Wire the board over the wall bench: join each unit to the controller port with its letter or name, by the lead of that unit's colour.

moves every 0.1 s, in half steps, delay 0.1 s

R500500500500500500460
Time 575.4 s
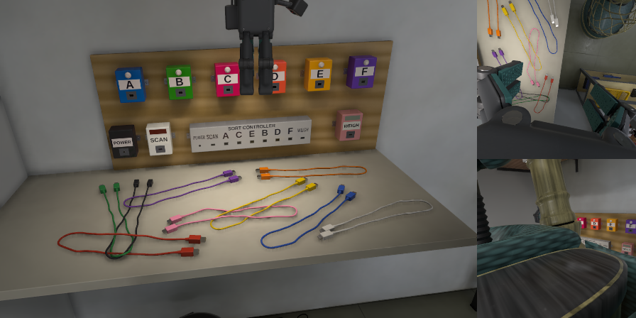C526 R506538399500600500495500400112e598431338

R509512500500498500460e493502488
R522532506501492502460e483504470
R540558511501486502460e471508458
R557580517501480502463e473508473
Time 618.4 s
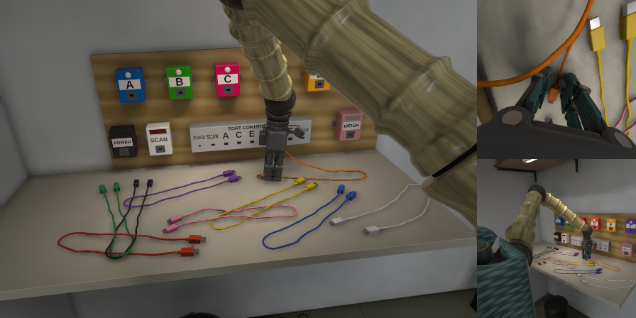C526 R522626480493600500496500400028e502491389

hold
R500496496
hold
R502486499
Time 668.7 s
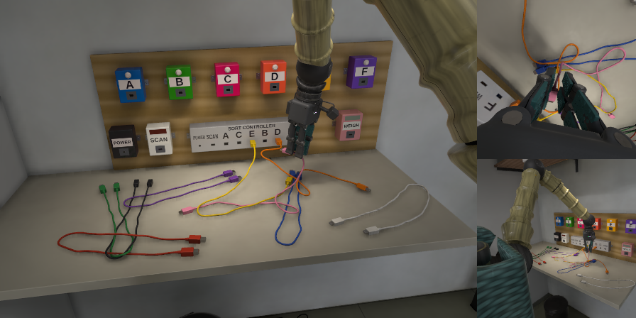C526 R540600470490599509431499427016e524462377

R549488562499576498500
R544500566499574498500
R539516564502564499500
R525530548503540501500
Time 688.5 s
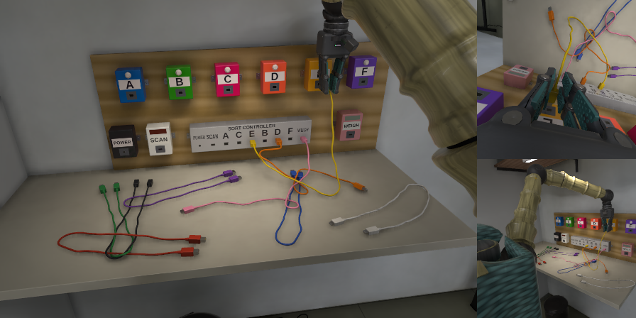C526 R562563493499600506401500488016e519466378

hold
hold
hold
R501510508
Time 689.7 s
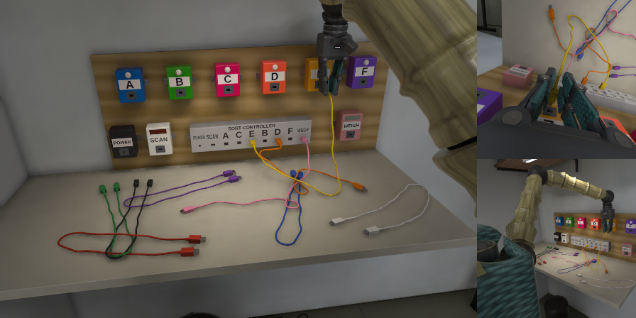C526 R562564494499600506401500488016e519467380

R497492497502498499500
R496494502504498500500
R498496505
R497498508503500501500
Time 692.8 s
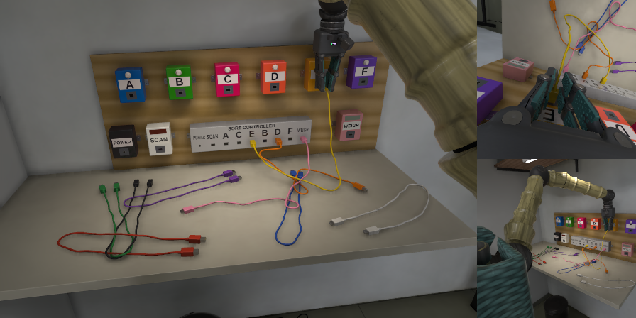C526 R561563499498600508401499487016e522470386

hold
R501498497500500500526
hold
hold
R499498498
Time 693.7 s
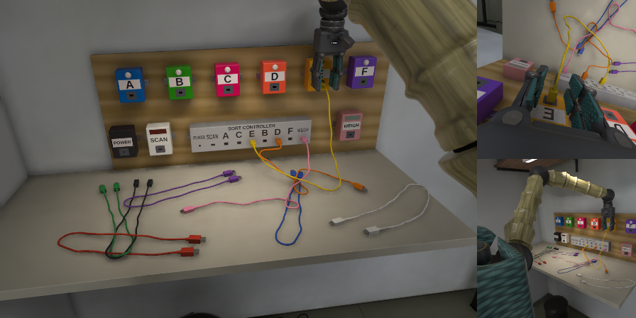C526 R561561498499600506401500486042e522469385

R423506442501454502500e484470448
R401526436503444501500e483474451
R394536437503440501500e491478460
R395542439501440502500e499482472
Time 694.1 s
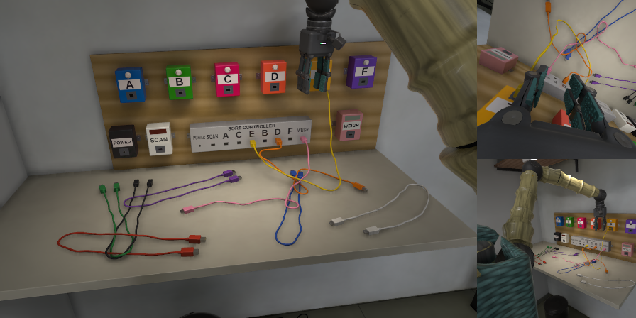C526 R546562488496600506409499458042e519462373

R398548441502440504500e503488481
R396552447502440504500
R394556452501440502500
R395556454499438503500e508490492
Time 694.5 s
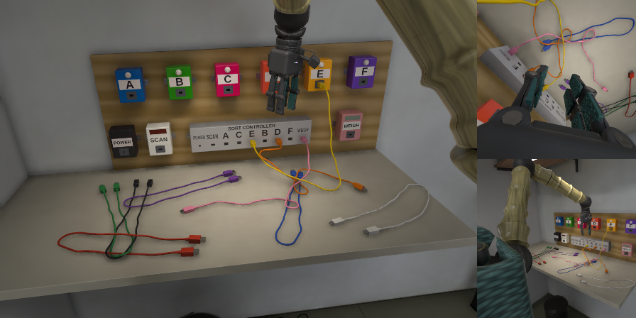C526 R524572474492600506437500422042e518458366

R396550447500438504500e507494497
R397542442500440504500e506496499
R398542440500440504500e502500506
R396546440502440504500e501506513
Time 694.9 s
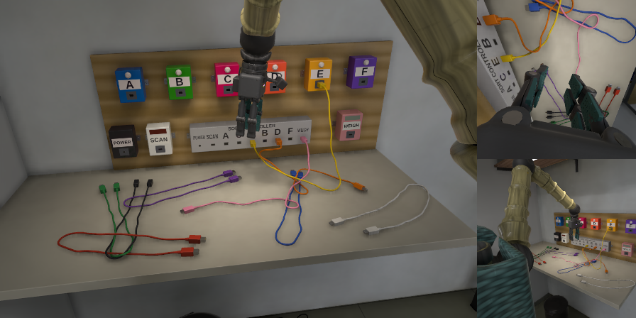C526 R501584463489599501478498402042e519456364

R396550445500440504500e496512517
R400550450498442505500e493516518
R408544453500446504500
R428532459499458503500
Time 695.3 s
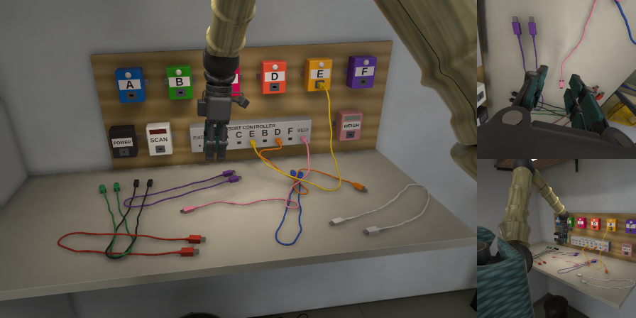C526 R479594451488599495524498403042e517459367

R450520469499470503500
R477510486
R494502496501496502500
R502498499
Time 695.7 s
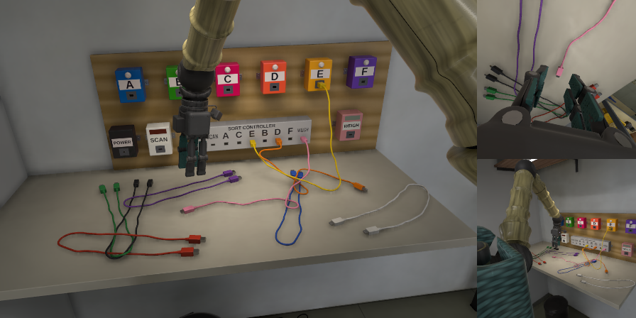C526 R467600445488599492546499411042e515462369

hold
hold
hold
hold
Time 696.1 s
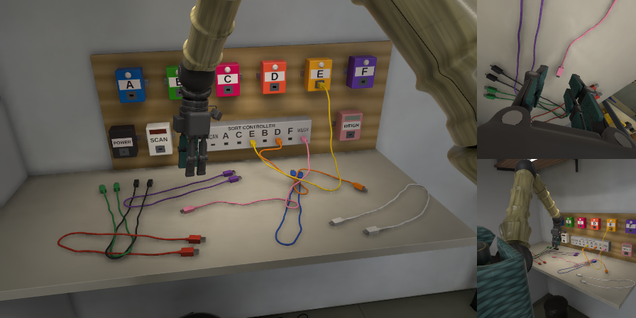C526 R467600444488599493546499411042e515462369

hold
R501496497
R500494496
R499492494
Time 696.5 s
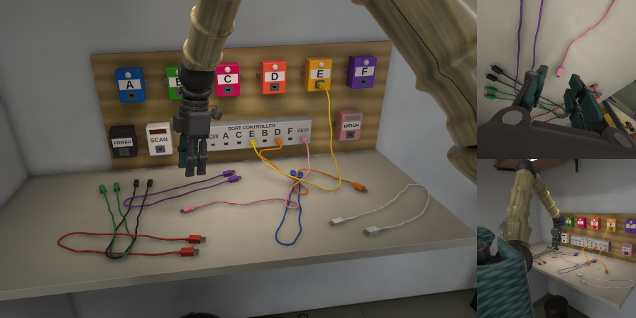C526 R467599444488599493546499411042e516461369

hold
hold
hold
R502518495500500500488
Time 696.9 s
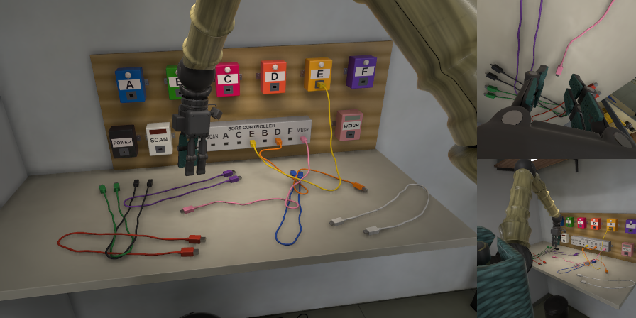C526 R467599444488599493546499411042e516461368

R503538492
R503560488e485524520
R503570488e482528523
R503572488e485530526
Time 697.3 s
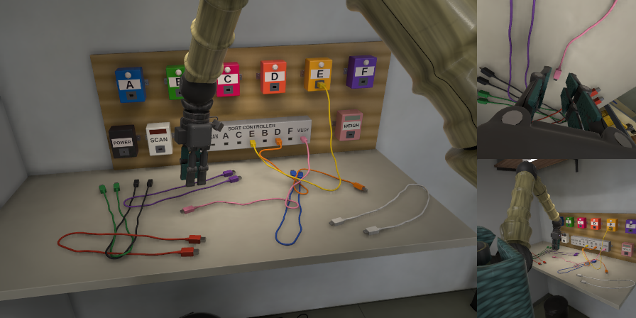C526 R468611442488599492546499411030e513466372

R503566488
R503556492
R501542497
R499528498
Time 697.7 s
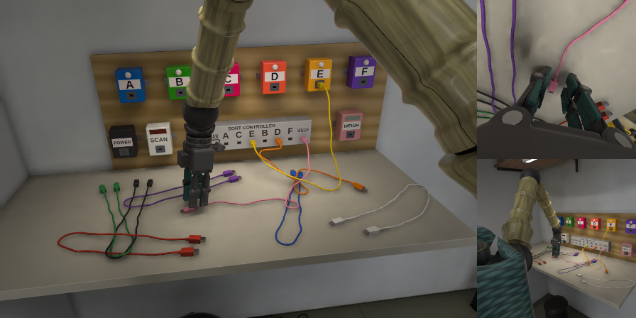C526 R468622440488599492546499411030e511470377

R499516498
R501506497
hold
hold
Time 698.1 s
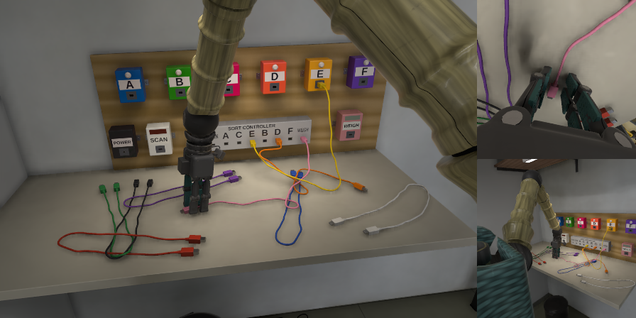C526 R468626440488599493546499411030e511473380

hold
R499498498500500500470
hold
hold
hold
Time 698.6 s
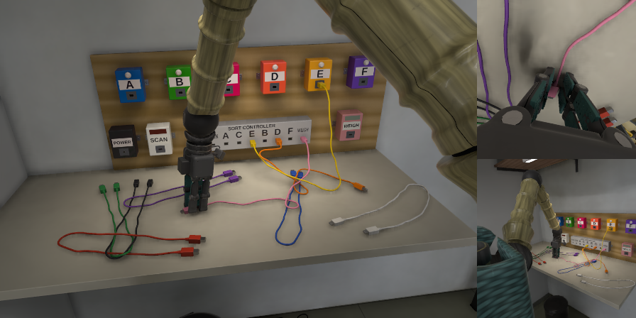C526 R468626440488599492546499411016e511473380

R502486499
R502464499
R510442493502504499500e509464466
R527430486502512499500e517452453
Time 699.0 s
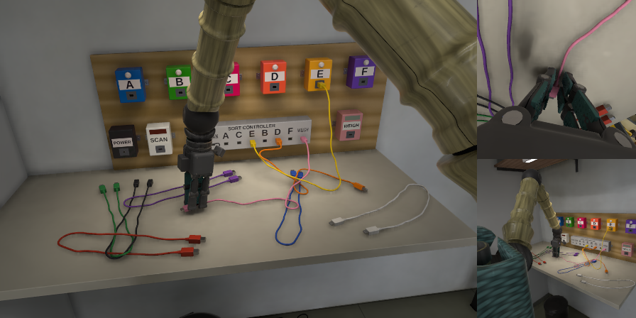C526 R468621440488599493546499411016e512469376

R543430479501520502500e526446449
R561442474500528500500e529448451
R568452471499532498500e529450451
R568456471499532498500e527454447
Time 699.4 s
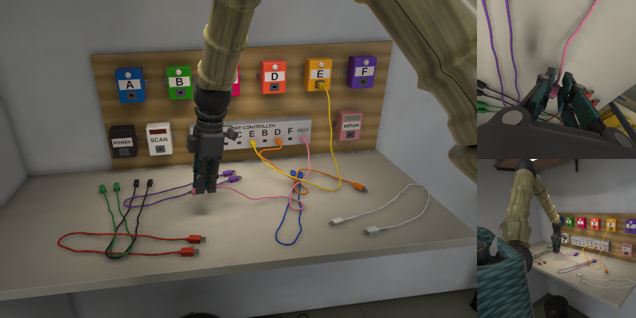C526 R479607436486599496530500405016e519457365

R570456470500532500500e525456446
R572456469500534500500e525460446
R576464474499534498500e524466450
R581474480499534498500e522474460
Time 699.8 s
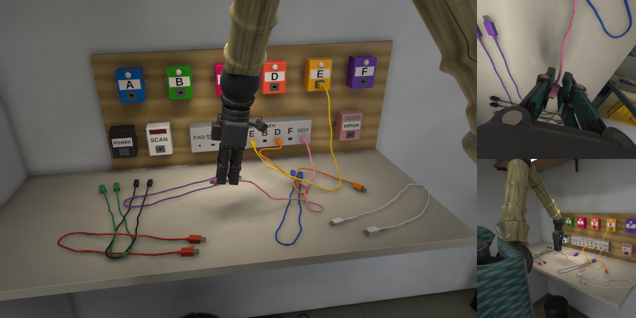C526 R492599430485599499509500400016e524449357

R582482484499536498500e521476467
R585486485499536498500e519480472
R586486487500536500500e517482473
R586486487500536500500e516484476
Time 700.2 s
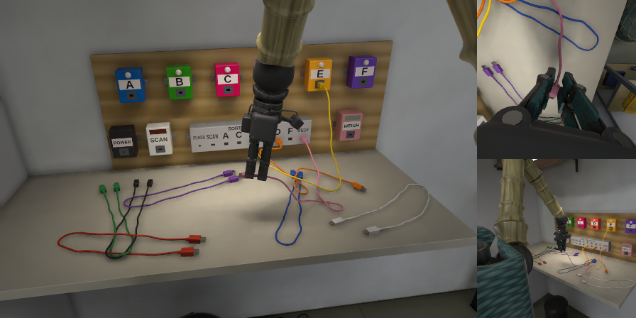C526 R512594427486599503479500402016e532443348

R587488489499536498500
R587490495499536498500
R587494499499536498500
R587498504499538498500e483506496
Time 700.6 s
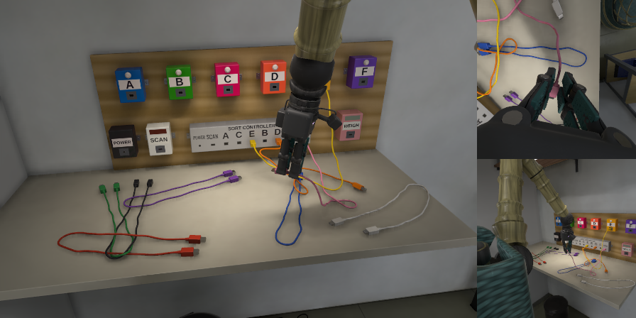C526 R529592425486599506456500410016e536440346

R588500508499538498500e463514501
R586500508501538497500e478514510
R586502513501536497500e495508519
R587502519499536498500e502510530
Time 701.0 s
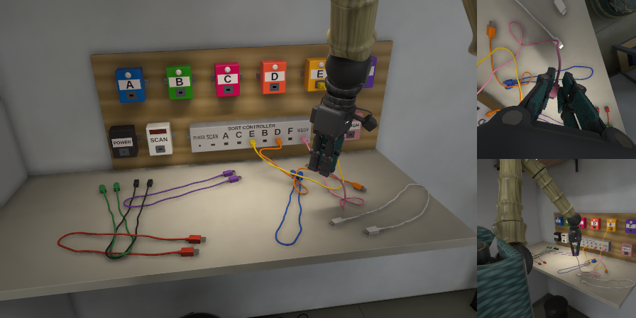C526 R548591426489599510432500426016e534441347

R584504527500534500500e504514540
R577506537500532500500e503518547
R576506544499530498500e503520553
R576506545499530498500e504522555
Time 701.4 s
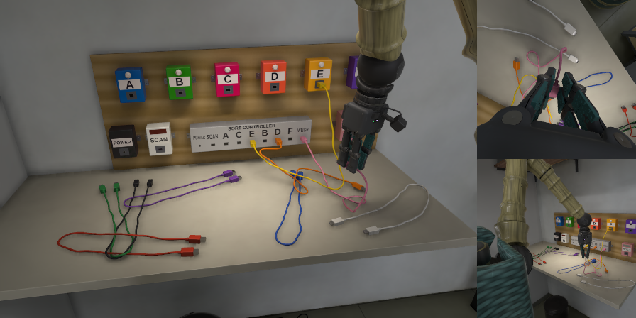C526 R566592432491599512416499446016e535444355

R574506546501530497500e507524556
R570506550502530499500e505526557
R558506560502526499500
R545506570499522498500
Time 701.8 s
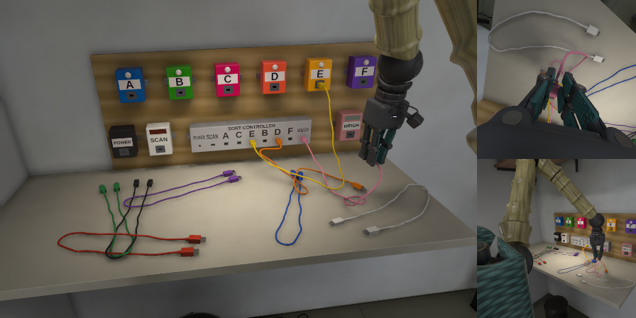C526 R582593443495599513406499466016e537449368

R534506579499518498500
R529506581502516499500e497542558
R525504583502514499500e498542555
R521502584502514499500e500544555
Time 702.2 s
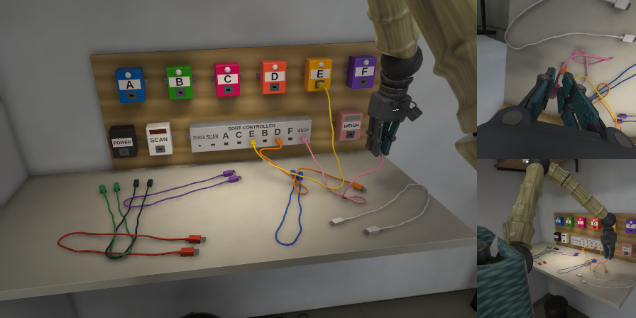C526 R591595462497599513402500482016e536460384

R513504595503510501500e503546558
R505506607e506552560
R497514610
R495528598
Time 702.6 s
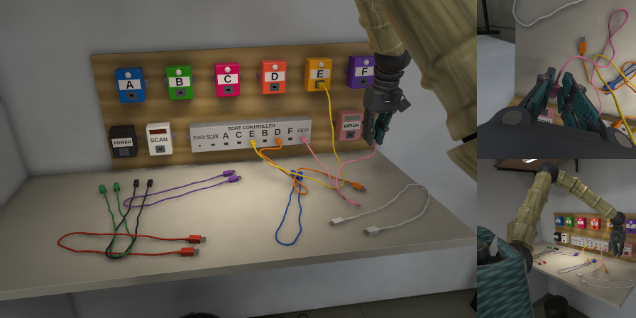C526 R593596481498599514401500488016e536469394

R495536574
R495538544
R496526517
R496506502
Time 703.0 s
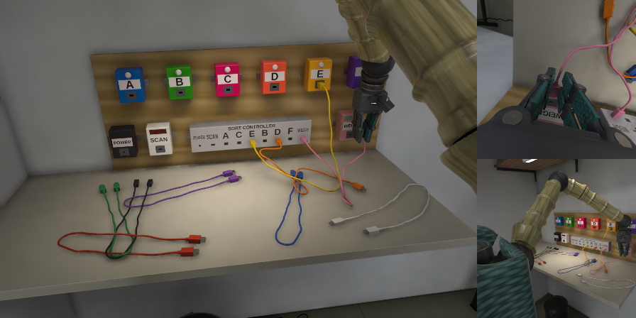C526 R592605499498599513401500488016e540479405

R497490493
R497486488
hold
hold
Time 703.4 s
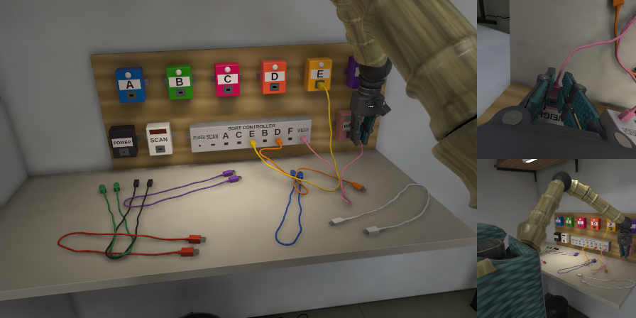C526 R592607502498599514401500488016e539476403

R495482478499500498500
R493482475
R494488481
hold
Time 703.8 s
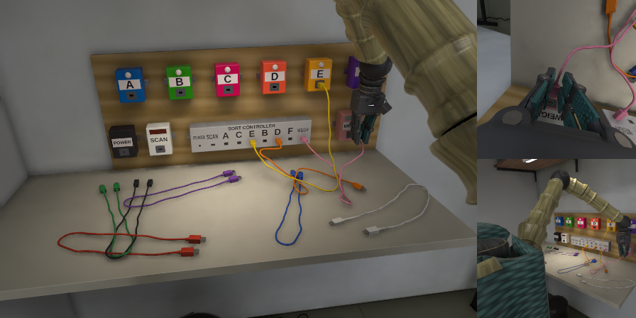C526 R591604498499599514401500488016e537473399

hold
hold
hold
hold
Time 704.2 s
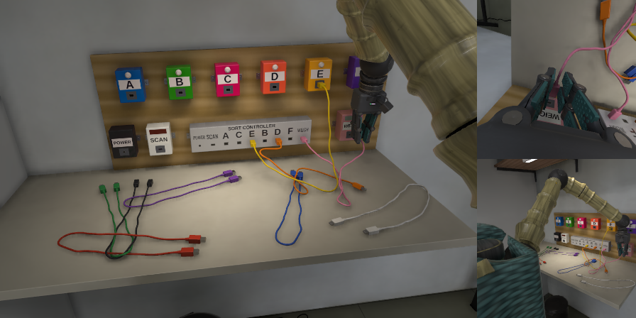C526 R591603496499599514401500488016e537474400

hold
hold
R500510509
R500512511
